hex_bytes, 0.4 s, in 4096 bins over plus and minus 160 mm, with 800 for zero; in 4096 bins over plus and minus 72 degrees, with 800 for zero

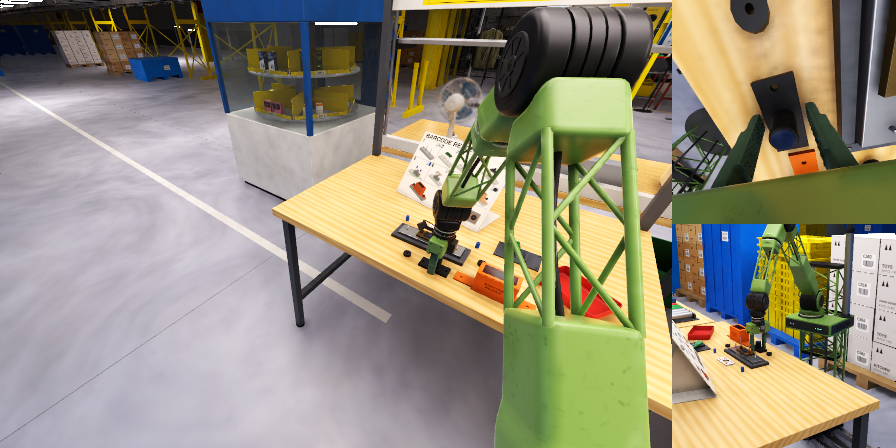R 329 661 682, 0 100 0, 62 0 78, 54. Base. Camera 666, 0 58 82, 100 0 0

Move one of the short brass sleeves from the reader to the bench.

7FF8007738008008007A7800800800
